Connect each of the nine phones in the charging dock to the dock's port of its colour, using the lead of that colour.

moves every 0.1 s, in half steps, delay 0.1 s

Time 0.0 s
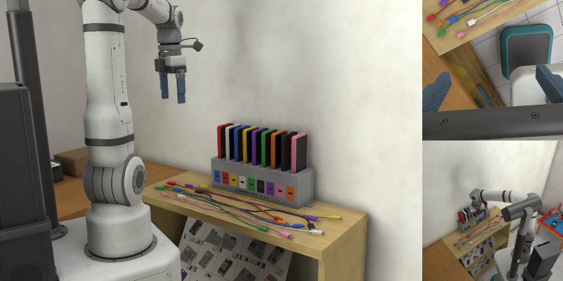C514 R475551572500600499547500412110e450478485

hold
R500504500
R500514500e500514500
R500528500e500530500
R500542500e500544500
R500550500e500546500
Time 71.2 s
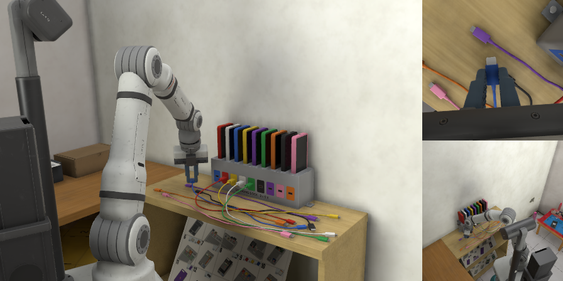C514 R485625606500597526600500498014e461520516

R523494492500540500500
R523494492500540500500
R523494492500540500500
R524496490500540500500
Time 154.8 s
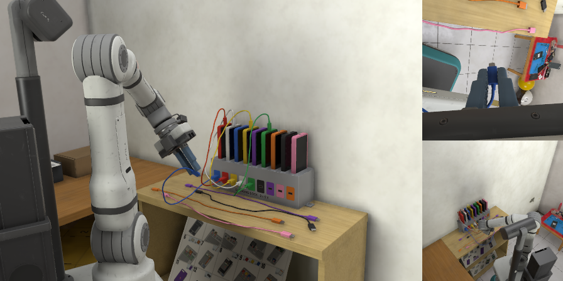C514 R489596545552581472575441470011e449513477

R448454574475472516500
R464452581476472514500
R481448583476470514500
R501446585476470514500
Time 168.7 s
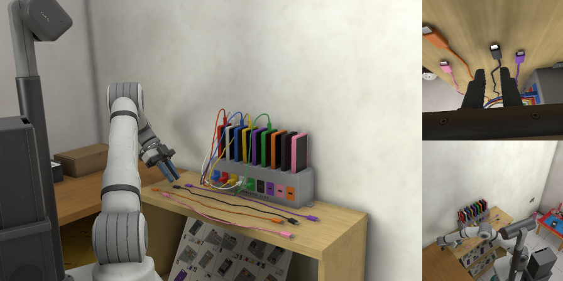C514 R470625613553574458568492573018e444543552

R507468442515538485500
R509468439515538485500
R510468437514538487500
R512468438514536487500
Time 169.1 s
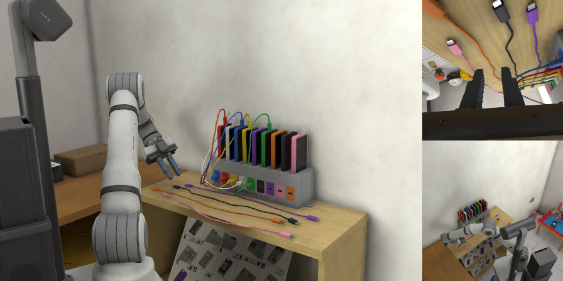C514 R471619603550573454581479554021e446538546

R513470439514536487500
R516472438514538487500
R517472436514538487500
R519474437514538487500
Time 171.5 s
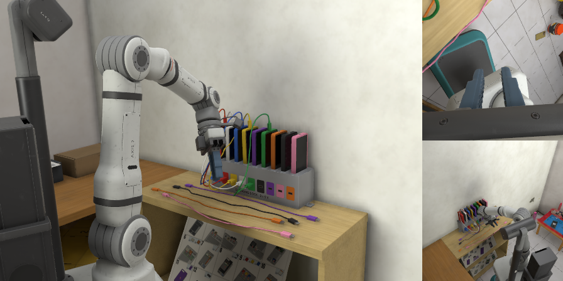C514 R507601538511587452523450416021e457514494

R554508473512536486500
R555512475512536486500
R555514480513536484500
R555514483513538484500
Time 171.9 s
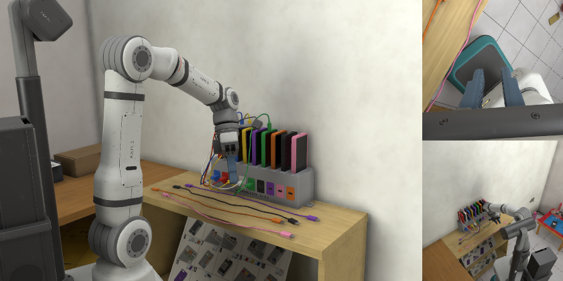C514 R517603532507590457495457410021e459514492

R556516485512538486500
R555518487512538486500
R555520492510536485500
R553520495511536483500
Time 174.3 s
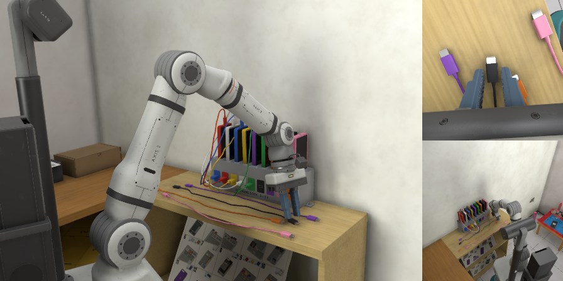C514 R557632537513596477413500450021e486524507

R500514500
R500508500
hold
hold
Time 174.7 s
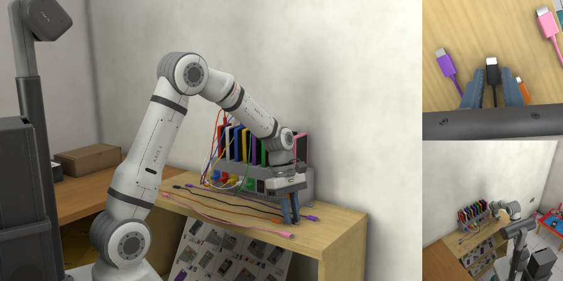C514 R557634538514596477414500449021e487525508

R498500499502500501478
hold
hold
hold
hold
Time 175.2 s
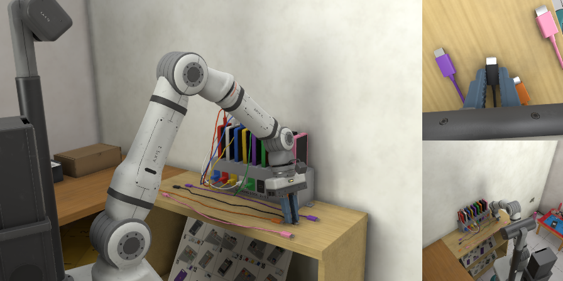C514 R557634537513597478414500450015e487525507

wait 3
R493488492
R484476484500498500500
R474468481500492500500
R469472485498484499500
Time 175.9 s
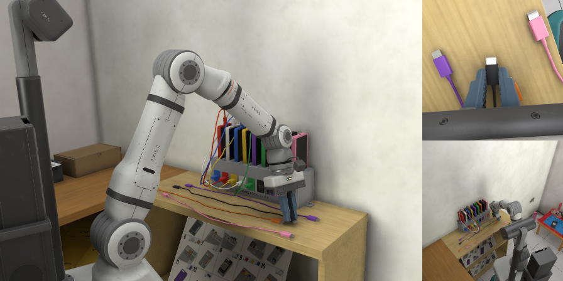C514 R554631535514597478415500448014e483522504

R466480495498472499500
R463488505500464500500
R461492508500460500500
R461494508500460500500
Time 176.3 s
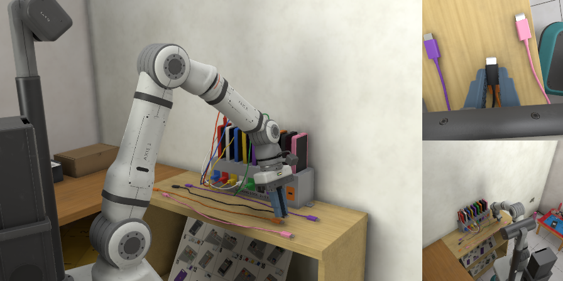C514 R547628535519596481429500430014e476519500

R459494507500458500500
R459494507501458503500
R461494508499458502500
R463492509500460500500
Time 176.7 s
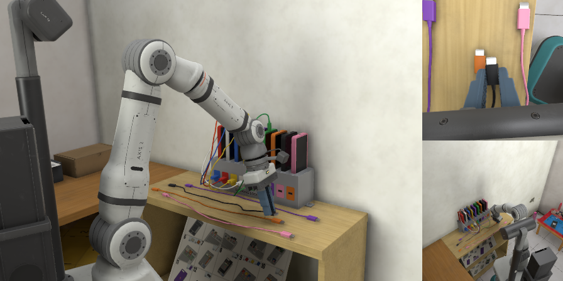C514 R539627537523597487452500412014e468516496

R463494509500460500500
R462494511502460501500
R466494516500458500500
R470494518500458500500
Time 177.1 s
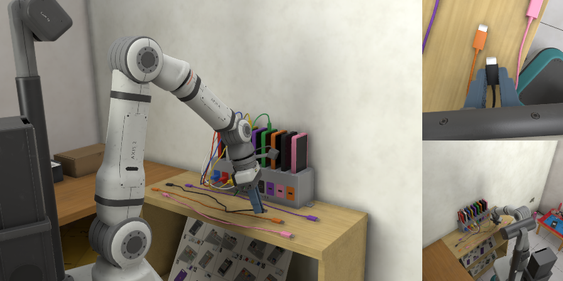C514 R533626539525597494474500403014e463515493

R474496522500458500500
R478496527500460500500
R484496530500460500500
R486496533499458502500
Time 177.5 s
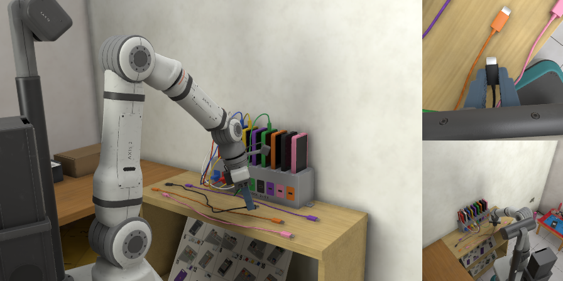C514 R528625544526596502507500400014e459514490

R491496536500458500500
R494496540500458500500
R497496542502460501500
R499496543502458501500
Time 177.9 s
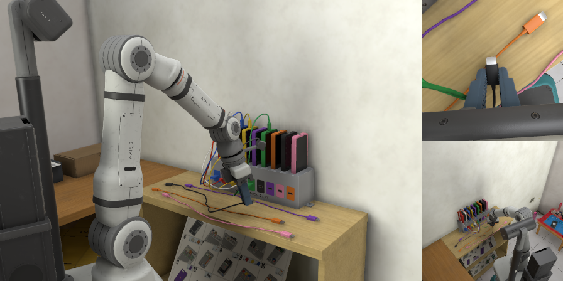C514 R526624552524597509535500406014e460514492

R499496543500458500500
R499498543500458500500
R498498545500460500500
R501498544500460500500
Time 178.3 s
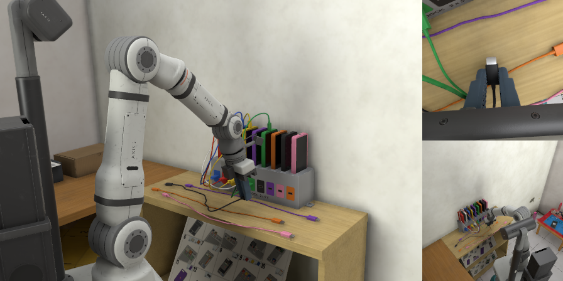C514 R526624559521597515557500418014e462515494

R505496544500466500500
R514500544500474500500
R524502548500486500500
R533504548500494500500
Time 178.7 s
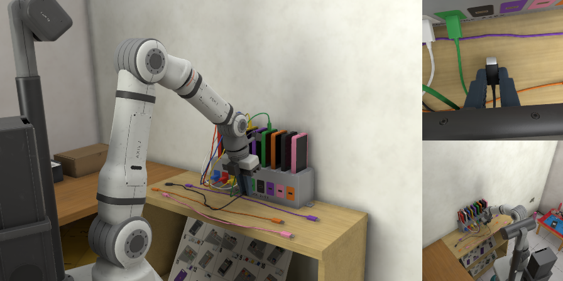C514 R528623568517597519574500432014e465516498

R534502542
R528502532
R515500518501500498500
hold
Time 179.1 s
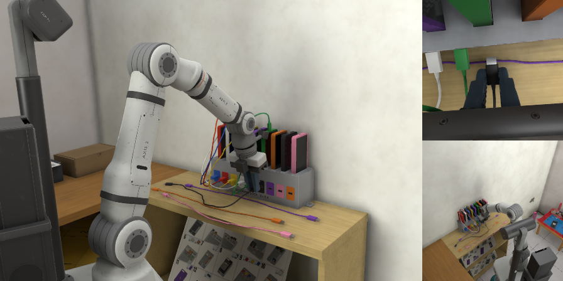C514 R534624576517597519574500433014e472519506

R502498501
hold
hold
R502500505500498500500
R504498509
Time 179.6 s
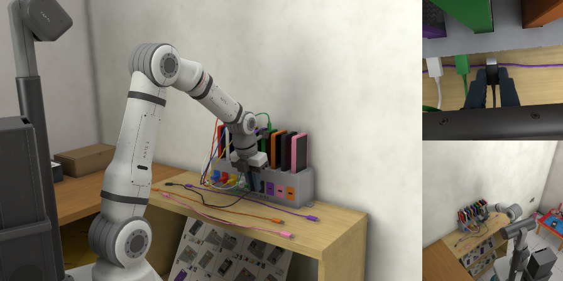C514 R535624576517597520574500433014e472519506

R507498513500498500500
R507500508
R507500508
R507500508
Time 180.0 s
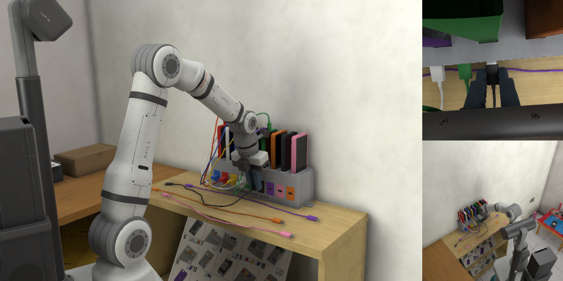C514 R536624578517597520575500434014e473520508

R509498512
R510498515
R512498516
R512498516
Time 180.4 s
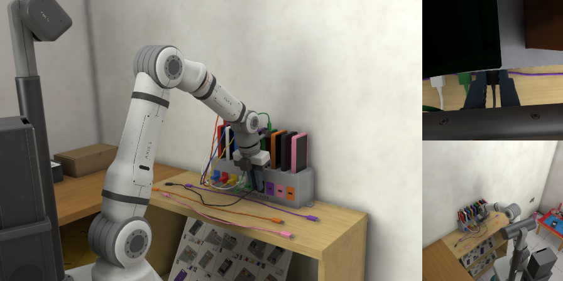C514 R537624579517597519575500434014e474521509

R508498514
hold
R506498510
R502498505
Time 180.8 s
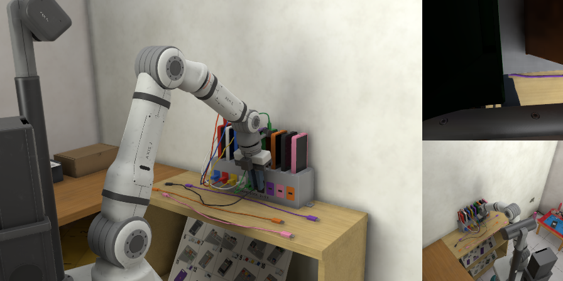C514 R537624580516597518575500434014e475521510

R501498503
R499498502
hold
hold
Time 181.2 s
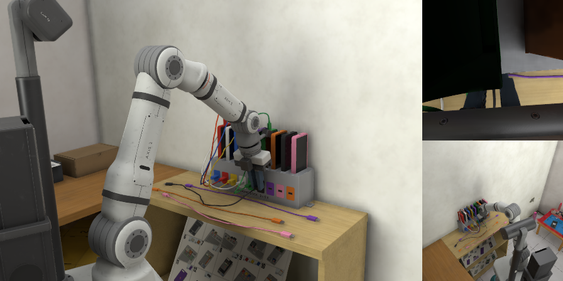C514 R537624580517597519575500434014e474521509

R499498502500500500510
R499498502500500500507
hold
hold
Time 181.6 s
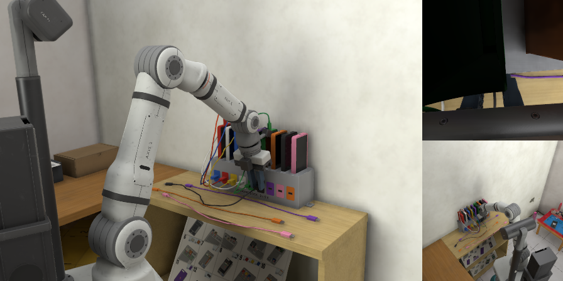C514 R537624580517597519575500434024e474521509

R499490497
R497476496
R503464486
R515464472
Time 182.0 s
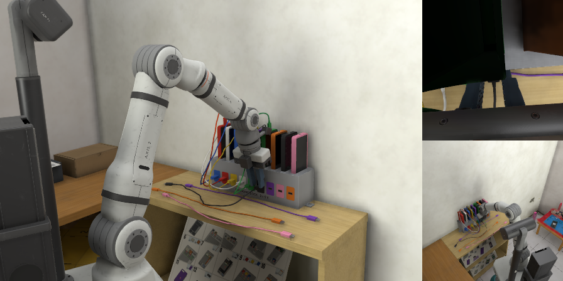C514 R537620579517597519575500434021e473520507

R537472450
R558484429
R569492417500506500500
R568496419500516500500
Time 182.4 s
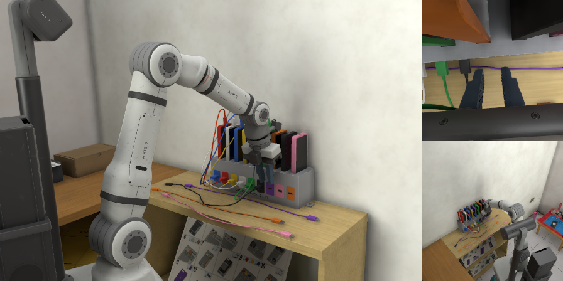C514 R547616567517597520575500433021e474518501

R558498432499526502500
R544502449497534501500
R534504464497540501500
R524504472498542499500
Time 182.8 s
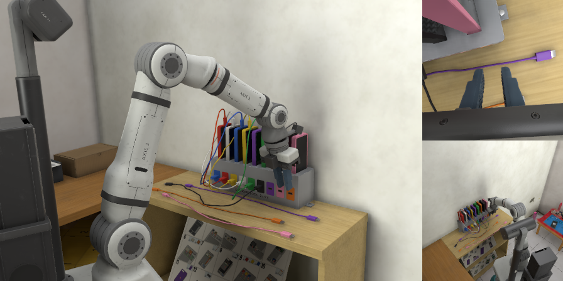C514 R556616556520597515559500419021e477519499

R522504476500542500500
R520506477500542500500
R518506480497542501500
R517508482497542501500
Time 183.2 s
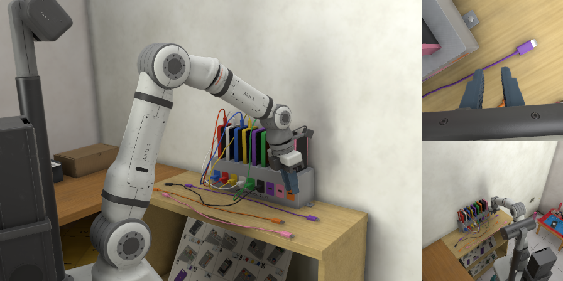C514 R560617551523597508533500405021e478519500

R516508484498540499500
R517510482500540500500
R516508484501540498500
R516508488501542498500
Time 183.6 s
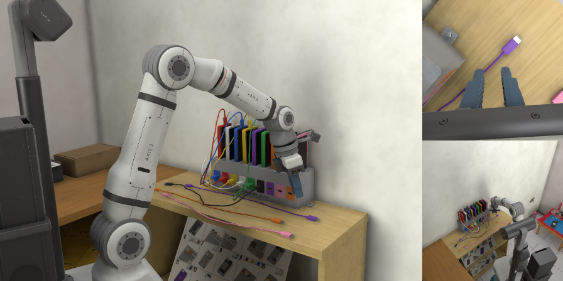C514 R564619547524597501505499400021e481521501

R515508490499542497500
R515510490498542499500
R513510489500540500500
R512510491501540498500
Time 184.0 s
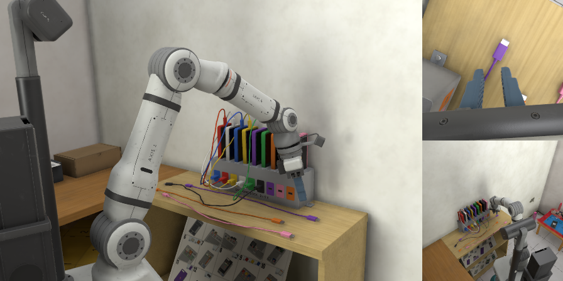C514 R567621545524597493476499403021e484522504

R513510489501540498500
R515510490501542498500
R516510488501542498500
R516512488500540500500
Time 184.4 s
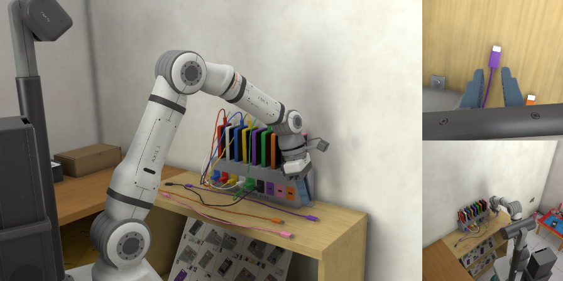C514 R569623543523597488453500412021e487524505

R513510489500534500500
R509508491500524500500
R505502496501514498500
hold
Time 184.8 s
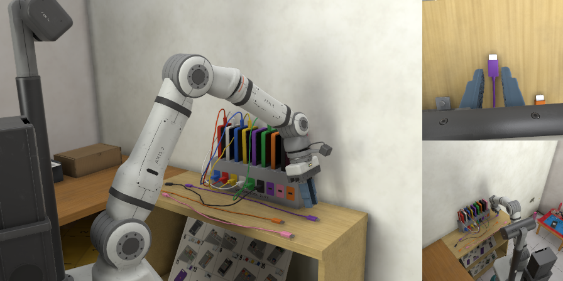C514 R571625542520597483435500424021e490526507

R501500498
hold
hold
R499514502500502500500
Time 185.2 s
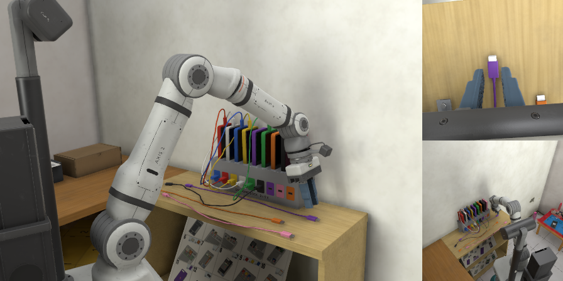C514 R572625541520597483434501425021e491526507

R499528502500504500500
R497538501499506502500
R498536499
R498530499500502500500
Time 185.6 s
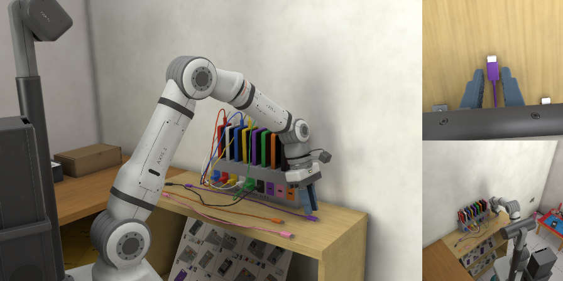C514 R571631542519597482432500427021e493528509

R500524500
R500514500
R500506500
hold
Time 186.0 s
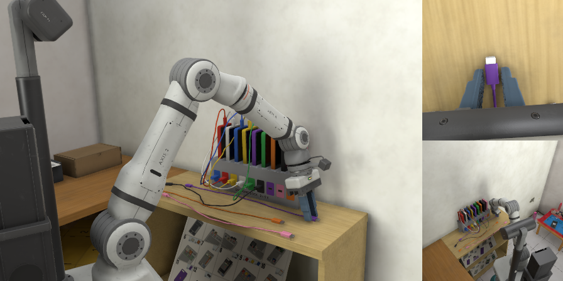C514 R571634541519597482432500427021e494529510

R500500500500500500478
hold
hold
hold
hold
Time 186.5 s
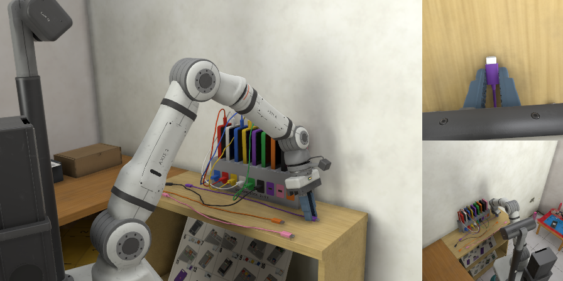C514 R571634541519597482432500427014e494529510

hold
R495488493
R486474488500498500500
R476468485500492500500
R470472488500482500500
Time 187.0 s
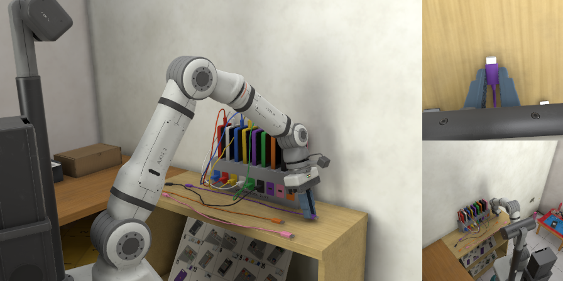C514 R570631540519597483432500426014e492527508

R464482494500472500500
R457488499500464500500
R453494502500462500500
R455494503500460500500
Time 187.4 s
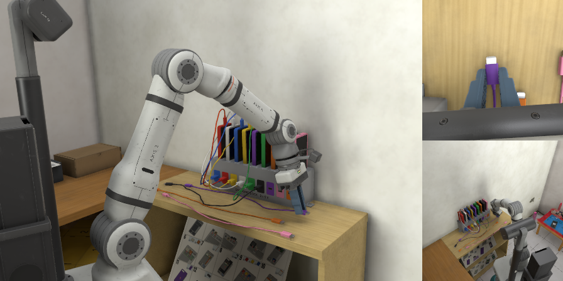C514 R562628539523597487449500414014e485523504

R455492503500460500500
R455492503500460500500
R453492502500460500500
R455494503500460500500
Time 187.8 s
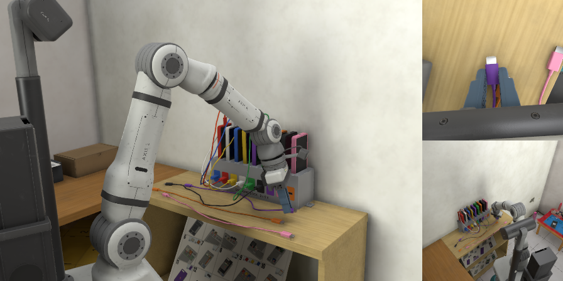C514 R552627539526596495478501403014e474518498

R455494503500460500500
R458494506499460502500
R460494510500460500500
R464494516500460500500
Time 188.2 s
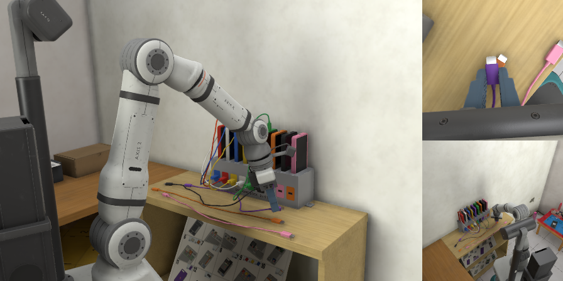C514 R544626541526596502505500400014e468516494

R468494521500460500500
R472494526500460500500
R476496530499460502500
R481496535500460500500
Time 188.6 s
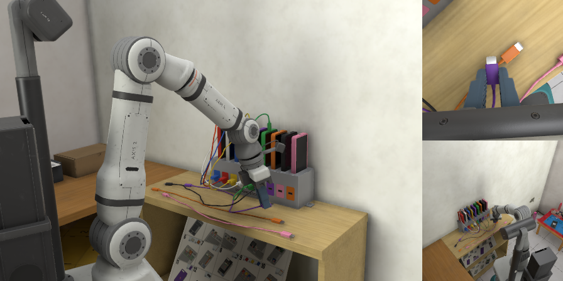C514 R538625545525596509533500406014e464515493

R486494542500460500500
R489496544502460501500
R492496548502460501500
R493496549500460500500
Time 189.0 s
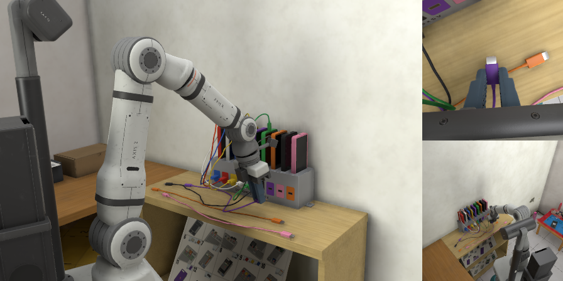C514 R535624554521596516558501418014e465515495

R494496547500462500500
R500498546500468500500
R513502546500480500500
R526502549500490500500
